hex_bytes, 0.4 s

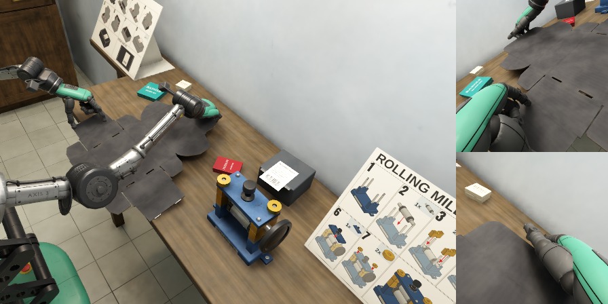R -46 717 886, -11 97 20, 57 -10 81, 0, tips 64 96 80, 23 65 96, 5 67 101, -12 63 96, -30 56 83. L -406 719 863, 22 95 -22, -95 16 -27, 57, tips 15 2 124, 15 -95 125, 6 -44 74, -10 -41 66, -21 -39 59. Base. Camera 1559, 5 69 72, 100 -7 0

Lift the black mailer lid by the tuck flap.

7E27A474B7BA8A0863FFF8008008008008017F48008008008008008008008008007D17ED8615668CD705732800800800800800800800800800800800800800800800800800800
